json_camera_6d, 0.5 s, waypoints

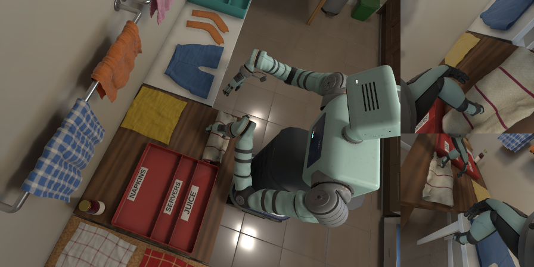R 157 -208 1113, -11 37 92, -85 44 -28, 43, tips 13 11 104, 18 67 105, 4 68 105. L 75 1 1060, -10 37 92, 95 32 -3, 64, tips 13 -1 104, 18 -77 105, 3 -77 105. Base. Camera 1024, 8 -37 -92
{"right": {"position": [0.157, -0.208, 1.113], "rotation": [0.511, 0.817, -0.268, -0.852, 0.441, -0.282], "gripper": 0.043, "thumb": [0.013, 0.011, 0.104], "index": [0.018, 0.067, 0.105], "middle": [0.004, 0.068, 0.105]}, "left": {"position": [0.075, 0.001, 1.060], "rotation": [0.308, -0.871, 0.383, 0.946, 0.322, -0.028], "gripper": 0.064, "thumb": [0.013, -0.001, 0.104], "index": [0.018, -0.077, 0.105], "middle": [0.003, -0.077, 0.105]}, "base": [0.000, 0.000, 0.000]}

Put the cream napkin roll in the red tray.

{"right": {"position": [0.161, -0.220, 1.115], "rotation": [0.588, 0.768, -0.252, -0.804, 0.523, -0.283], "gripper": 0.043, "thumb": [0.013, 0.012, 0.104], "index": [0.018, 0.067, 0.105], "middle": [0.004, 0.068, 0.105]}, "left": {"position": [0.074, 0.002, 1.066], "rotation": [0.308, -0.871, 0.382, 0.947, 0.319, -0.038], "gripper": 0.064, "thumb": [0.013, -0.002, 0.104], "index": [0.018, -0.078, 0.105], "middle": [0.003, -0.078, 0.105]}, "base": [0.000, 0.000, 0.000]}
